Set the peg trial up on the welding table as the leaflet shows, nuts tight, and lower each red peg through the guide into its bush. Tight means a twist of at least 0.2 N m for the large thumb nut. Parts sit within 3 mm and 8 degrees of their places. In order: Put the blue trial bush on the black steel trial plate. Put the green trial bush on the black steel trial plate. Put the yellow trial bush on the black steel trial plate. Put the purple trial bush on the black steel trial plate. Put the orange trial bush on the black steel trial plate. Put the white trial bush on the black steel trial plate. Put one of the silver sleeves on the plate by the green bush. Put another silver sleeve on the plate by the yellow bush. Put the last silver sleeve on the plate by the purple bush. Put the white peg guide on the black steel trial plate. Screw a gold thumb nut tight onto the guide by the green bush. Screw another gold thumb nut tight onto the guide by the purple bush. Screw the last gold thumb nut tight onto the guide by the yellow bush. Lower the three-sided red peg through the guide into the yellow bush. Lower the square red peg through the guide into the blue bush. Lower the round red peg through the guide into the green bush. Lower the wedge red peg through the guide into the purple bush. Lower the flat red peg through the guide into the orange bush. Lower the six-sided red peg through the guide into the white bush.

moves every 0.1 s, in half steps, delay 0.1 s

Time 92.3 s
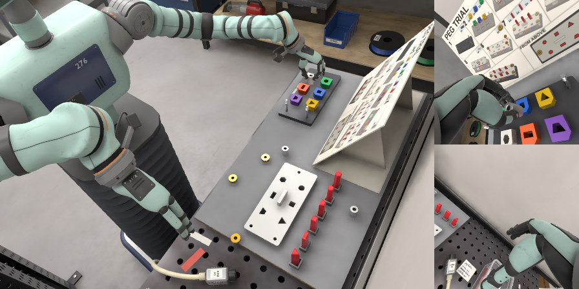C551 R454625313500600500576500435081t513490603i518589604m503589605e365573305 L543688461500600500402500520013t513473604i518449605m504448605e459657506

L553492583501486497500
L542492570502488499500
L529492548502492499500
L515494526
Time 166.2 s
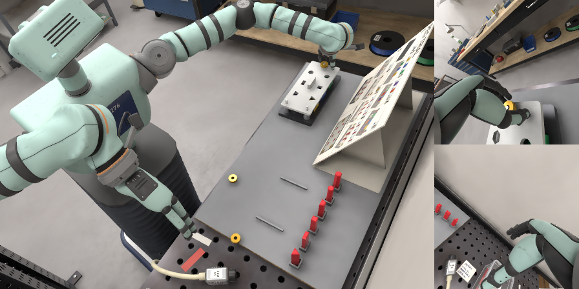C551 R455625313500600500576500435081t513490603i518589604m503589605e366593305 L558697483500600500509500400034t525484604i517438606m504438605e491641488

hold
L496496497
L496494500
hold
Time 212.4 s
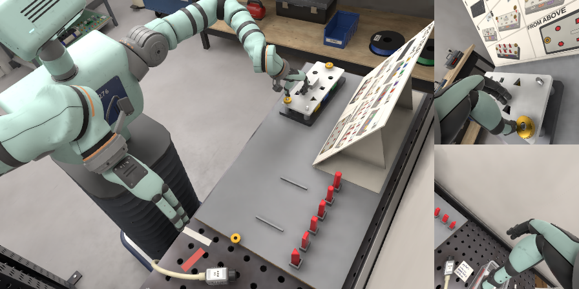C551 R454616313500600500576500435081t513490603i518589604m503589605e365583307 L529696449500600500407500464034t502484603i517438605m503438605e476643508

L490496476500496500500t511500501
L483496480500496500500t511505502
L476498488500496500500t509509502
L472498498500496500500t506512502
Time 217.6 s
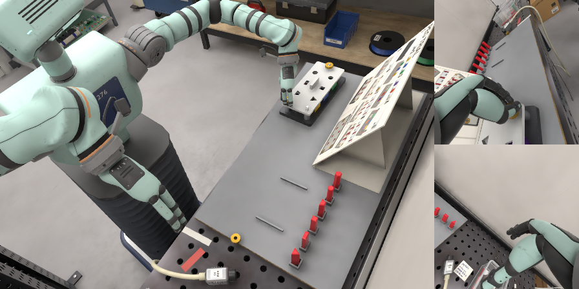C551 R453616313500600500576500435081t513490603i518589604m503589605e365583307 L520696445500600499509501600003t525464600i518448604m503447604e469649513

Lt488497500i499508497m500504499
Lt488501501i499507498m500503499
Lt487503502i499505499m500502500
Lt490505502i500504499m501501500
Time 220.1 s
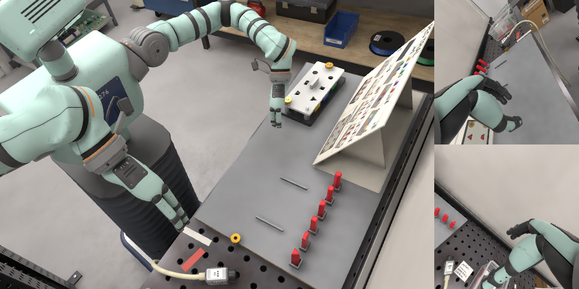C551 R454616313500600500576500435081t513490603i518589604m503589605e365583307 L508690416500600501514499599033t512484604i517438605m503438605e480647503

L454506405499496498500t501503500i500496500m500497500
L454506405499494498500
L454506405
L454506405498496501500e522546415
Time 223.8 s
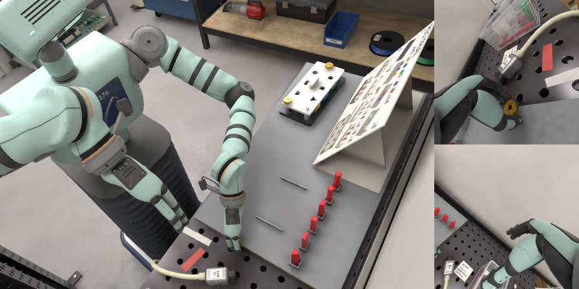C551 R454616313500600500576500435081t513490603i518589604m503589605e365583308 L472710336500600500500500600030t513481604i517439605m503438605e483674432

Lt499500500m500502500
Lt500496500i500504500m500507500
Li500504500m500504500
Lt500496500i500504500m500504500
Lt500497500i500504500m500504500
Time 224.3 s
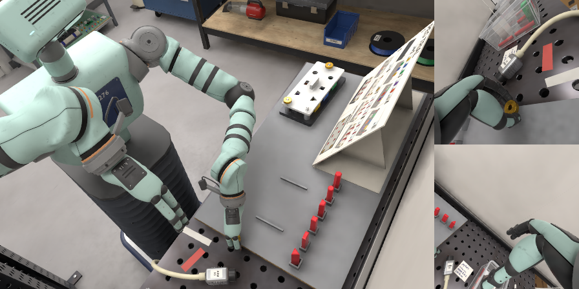C551 R454616313500600500576500435081t513490603i518589604m503589605e365583308 L472710336500600500500500600023t513478604i517443605m503443605e483674432

L499496503t500501500i500499500
L499490503t500497499i500502499m500500499
L498484501t501490497i500506498m500501499
L498472501t501485496i500509498m500502499
L498462501i500508498m500503499
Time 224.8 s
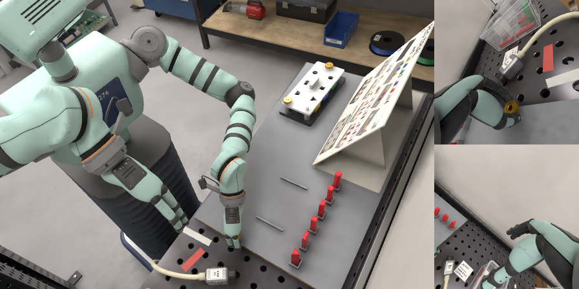C551 R454616313500600500576500435081t513490603i518589604m503589605e365583308 L473708336500600500500500600021t513478604i517444605m503444605e484673431

L496458502t500491498i500506499
L499462503
L499476503
Lt501491498
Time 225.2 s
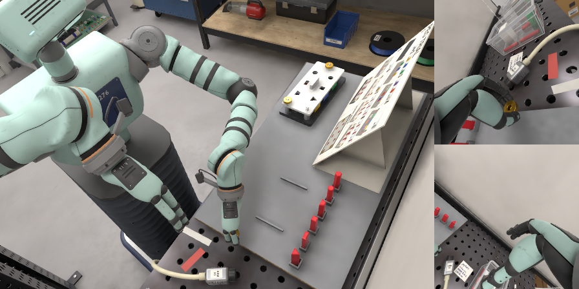C551 R454616313500600500576500435081t513490603i518589604m503589605e365583308 L473700336500600500500500600020t513476604i518444605m503444605e486669431

hold
hold
L507496514500492500500
L519494533500480500500
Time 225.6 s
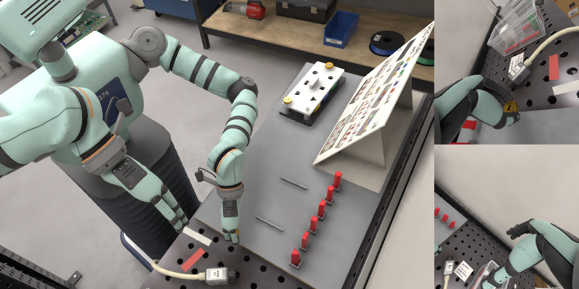C551 R454616312500600500576500435081t513490603i518589604m503589605e365583308 L473700336500600500499500600020t513476604i518444605m503444605e486669431

L533490557500466500500
L546488578500454500500t501490497i499507498m500504499
L553488587500446500500t501488497i499508498e511502575
L556488593500444500500t501487496i499509497m501505498
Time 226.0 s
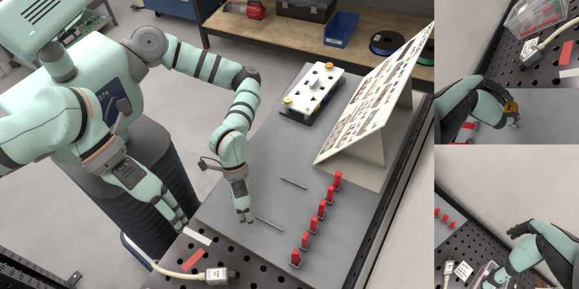C551 R454616313500600500576500435081t513490603i518589604m503589605e365583308 L481698350500600500471500596019t513476604i518444605m503444605e489668442

L557488594501442502500t501486496
L559488594503442501500t501485496i499510497m501507498
L558488592502442499500m500506498
L556488593502440499500
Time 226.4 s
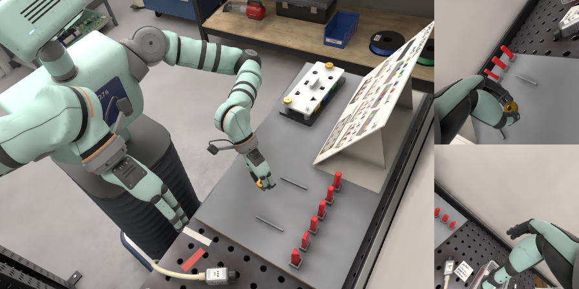C551 R454616313500600500576500435081t513490603i518589604m503589605e365583307 L494696370499600499433500574019t513476604i517445605m504444605e491667459

L557488594502442499500
L559486594502442499500
L559486594503440501500
L556488593503442501500
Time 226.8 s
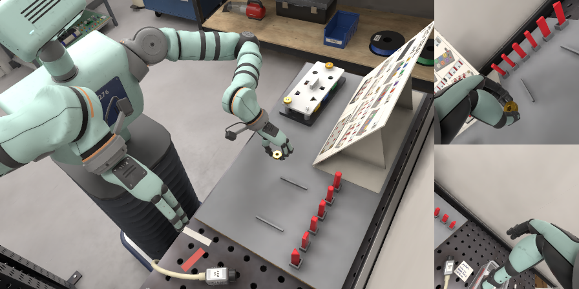C551 R454616313500600500576500435081t513490603i518589604m503589605e365583307 L507694391500600499407500537018t513476604i517445605m503444605e491661473

L556488593502442499500
L557486594502440499500
L557486594502440499500
L556486593502442499500
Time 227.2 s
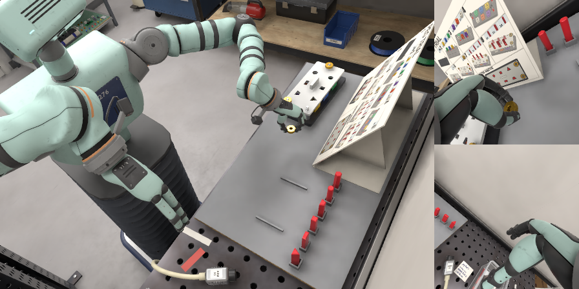C551 R454616313500600500576500435081t513490603i518589604m503589605e365583307 L520692412500600499400499493018t513476604i517445605m503444605e490652484

L554488589503444501500
L551488582503448501500
L539488563502460499500
L523490540502474499500
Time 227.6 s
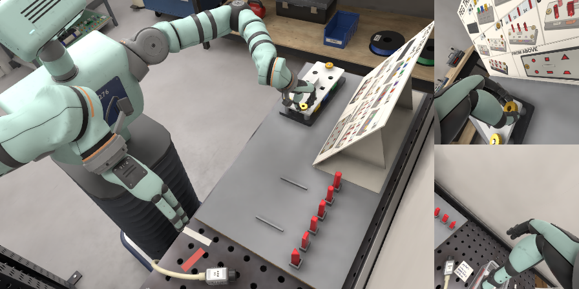C551 R454616313500600500576500435081t513490603i518589604m503589605e365583307 L532690430499600499411499455018t513476604i517445605m503444605e488644491

L510494520502488499500t501488496i500507498
Lt500490497i500506499m501505499
hold
hold
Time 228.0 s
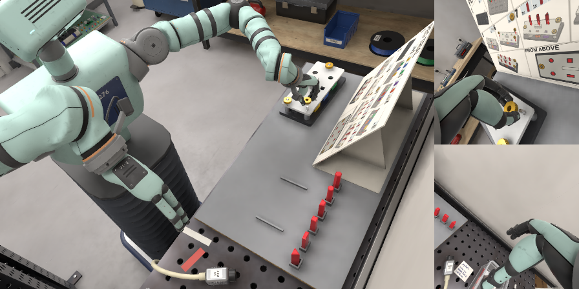C551 R454616313500600500576500435081t513490603i518589604m503589605e365583307 L535689434499600500415500448019t513476604i517445605m503444605e488642492

Lm500505498
hold
L495496498
hold
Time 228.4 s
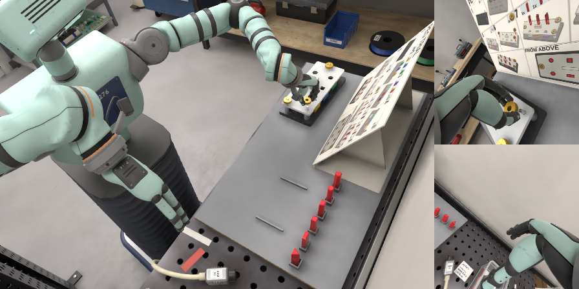C551 R454616313500600500576500435081t513490603i518589604m503589605e365583307 L535689434500600500415500448019t513476604i518445605m503444605e488642492

hold
hold
L499500498499500498500
L503506496
L501508497
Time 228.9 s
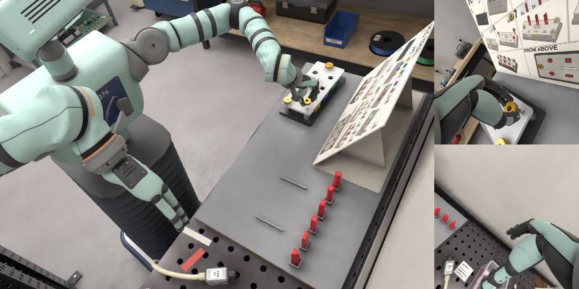C551 R454616313500600500576500435081t513490603i518589604m503589605e365583307 L535690433500600500415500448019t513476604i518445605m503444605e488642492

L497508499e500518496
L497506499
L498504501
L497502499
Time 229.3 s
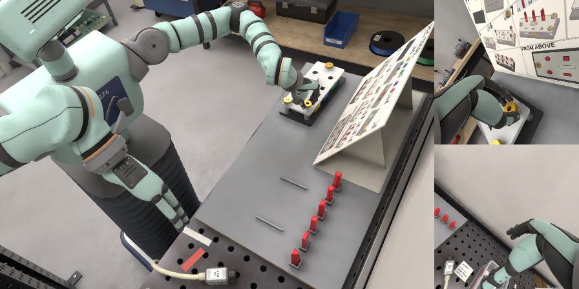C551 R454616313500600500576500435081t513490603i518589604m503589605e365583307 L535693433500600500415500448019t513476604i518445605m503444605e488645491

L496504500
L496504500
L497502499
L498500501
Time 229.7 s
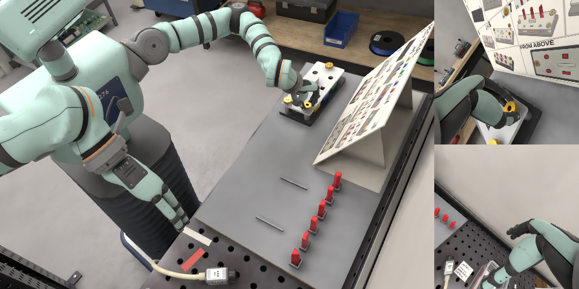C551 R454616313500600500576500435081t513490603i518589604m503589605e365583307 L535694433500600500415500448019t513476604i518445605m503444605e488646491

hold
hold
L496498500
L496502500
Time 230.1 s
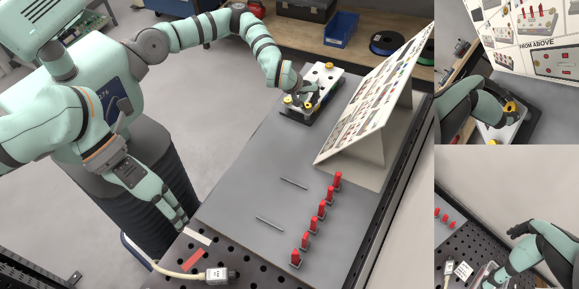C551 R454616313500600500576500435081t513490603i518589604m503589605e365583307 L535695433500600500415500448019t513476604i518445605m503444605e487646491

L498502501
L498500501
L496498502t500489497
hold
hold
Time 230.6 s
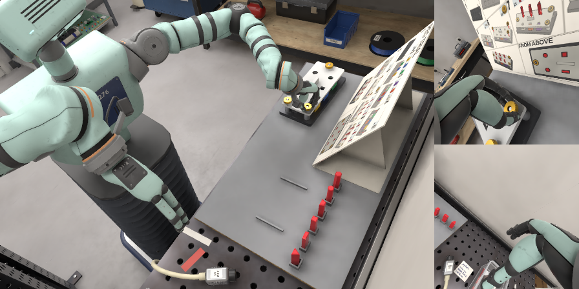C551 R454616313500600500576500435081t513490603i518589604m503589605e365583307 L535695433500600500415500448019t513476604i518445605m503444605e487647491

L496498500500528500500t501487496i500507497m501505498
L494498501500560500500t501486496i500508497
L493498504500584500500
L495498503500600500500t499487496
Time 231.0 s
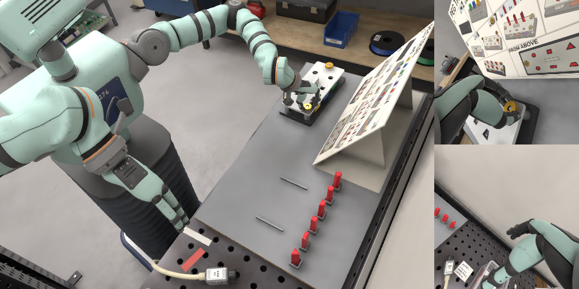C551 R454616313500600500576500435081t513490603i518589604m503589605e365583307 L535696433500600500403500475018t514476604i518446605m504444605e485645496

L495498503500608500500i499508498
L495498503500608500500
L496498502498602501500
L497496504498596501500t499489497i499508498m500507498
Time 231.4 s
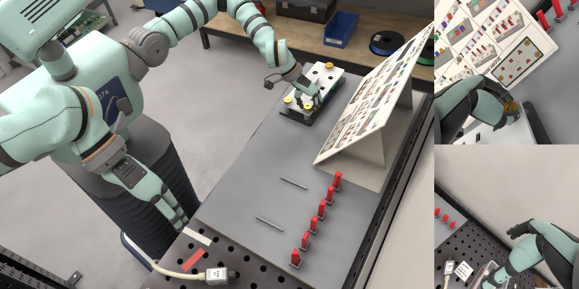C551 R454616313500600500576500435081t513490603i518589604m503589605e365583307 L534696433499600501415499553018t514475604i518445605m504443605e477634506

L500496504500594500500
L502496504499598498500
L499496503497604499500
L499498503496606502500
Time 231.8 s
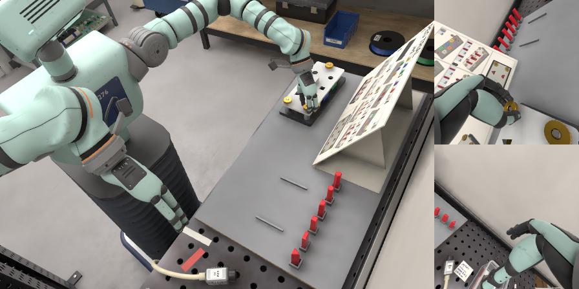C551 R454616313500600500576500435081t513490603i518589604m503589605e365583307 L534696434500600501473499596018t515475604i518445605m503444605e477638506

L500498500498608501500
L500498500500608500500
L500496500500596500500t497489497
L501496497502578499500
